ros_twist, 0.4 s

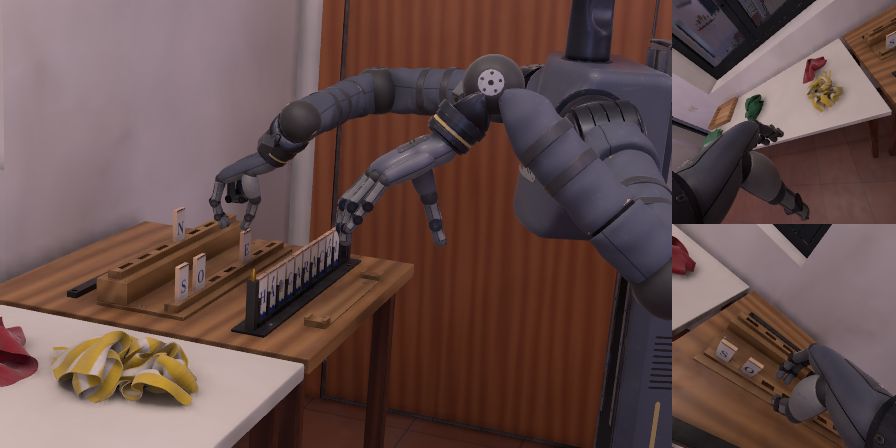R 605 -157 142, 2 -2 -100, 93 -38 3, 22, tips 15 29 124, 24 65 125, 6 65 125, -10 40 66, -21 39 60. L 381 438 293, 0 0 -100, -100 0 0, 96, tips 15 12 123, 21 -106 124, 4 -106 125, -13 -107 122, -28 -104 102. Base. Camera 515 1777 654, -5 -97 -25, -100 3 6

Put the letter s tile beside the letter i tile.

right_twist: {linear: {x: 0.155, y: 0.159, z: -0.034}, angular: {x: 0.01, y: 0.00, z: 0.02}}
right_gripper: {position: 0.022}
right_thumb: {thumb_x: 0.000, thumb_y: 0.000, thumb_z: 0.000}
right_index: {index_x: 0.000, index_y: 0.000, index_z: 0.000}
right_middle: {middle_x: 0.000, middle_y: 0.000, middle_z: 0.000}
right_ring: {ring_x: 0.000, ring_y: 0.000, ring_z: 0.000}
right_little: {little_x: 0.000, little_y: 0.000, little_z: 0.000}
left_twist: {linear: {x: 0.000, y: 0.000, z: 0.000}, angular: {x: 0.00, y: 0.00, z: 0.00}}
left_gripper: {position: 0.096}
left_thumb: {thumb_x: 0.000, thumb_y: 0.000, thumb_z: 0.000}
left_index: {index_x: 0.000, index_y: 0.000, index_z: 0.000}
left_middle: {middle_x: 0.000, middle_y: 0.000, middle_z: 0.000}
left_ring: {ring_x: 0.000, ring_y: 0.000, ring_z: 0.000}
left_little: {little_x: 0.000, little_y: 0.000, little_z: 0.000}
cmd_vel: {linear: {x: 0.000, y: 0.000}, angular: {z: 0.000}}
